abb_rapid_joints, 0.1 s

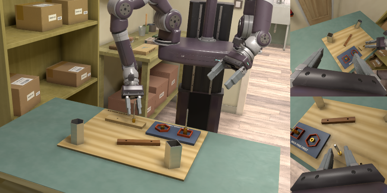R joints 46 40 60 100 126 52 -24, 333 -268 926, 62 28 -74, 42 -91 1, 36. L joints 3 -3 49 116 109 40 22, 411 70 1145, 47 -59 -66, -79 -62 0, 94. Torso joints 875. Camera 1643 23 1544, -91 -17 -37, -21 98 6
T_ROB_R: MoveAbsJ [46.3,40.1,60.0,99.5,125.7,51.9,-24.2], vmax, fine, tool0;
T_ROB_R: g_MoveTo 35.7;
T_ROB_L: MoveAbsJ [3.1,-2.8,49.2,116.1,109.4,40.4,21.9], vmax, fine, tool0;
T_ROB_L: g_MoveTo 94.0;
Set_torso [875.3];

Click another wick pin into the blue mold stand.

T_ROB_R: MoveAbsJ [45.3,40.8,60.1,98.6,126.7,52.2,-23.9], vmax, fine, tool0;
T_ROB_L: MoveAbsJ [3.1,-2.7,49.2,116.1,109.3,40.4,21.9], vmax, fine, tool0;
